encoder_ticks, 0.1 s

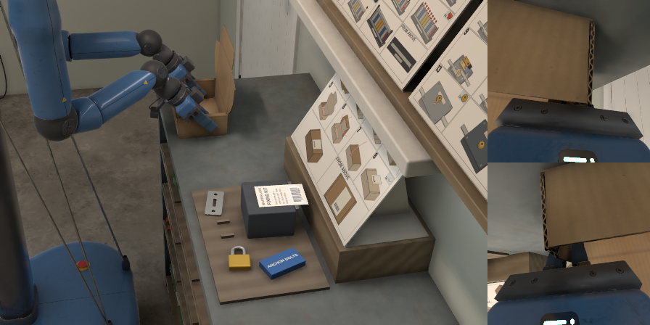R joints -39 -5 99 -29 -63 47, 481 -17 38, 67 -2 -74, 3 100 0, 15. L joints -6 -14 106 -4 -51 6, 488 182 25, 65 -2 -76, 3 100 0, 13. Torso joints 769. Base. Camera 160 -1668 1124, 20 79 -59, 97 -22 3
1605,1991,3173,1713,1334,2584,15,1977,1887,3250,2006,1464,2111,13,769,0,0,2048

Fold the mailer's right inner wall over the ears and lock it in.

1587,2011,3134,1665,1309,2595,9,1978,1884,3234,2002,1497,2117,0,769,0,0,2048
